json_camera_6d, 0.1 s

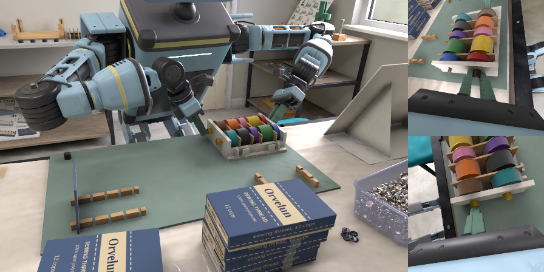R -4 -16 963, 43 73 54, 35 42 -84, 0. L 211 -43 1038, -56 81 -19, -33 0 94, 17. Base. Camera 454, 2 -90 -44
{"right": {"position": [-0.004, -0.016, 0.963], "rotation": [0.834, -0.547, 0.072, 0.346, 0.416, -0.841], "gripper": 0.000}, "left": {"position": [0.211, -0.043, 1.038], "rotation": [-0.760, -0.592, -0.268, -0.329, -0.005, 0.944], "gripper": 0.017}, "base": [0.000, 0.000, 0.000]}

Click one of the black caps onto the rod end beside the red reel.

{"right": {"position": [0.005, -0.017, 0.966], "rotation": [0.824, -0.563, 0.063, 0.348, 0.415, -0.840], "gripper": 0.000}, "left": {"position": [0.202, -0.042, 1.036], "rotation": [-0.752, -0.605, -0.262, -0.326, -0.004, 0.945], "gripper": 0.000}, "base": [0.000, 0.000, 0.000]}
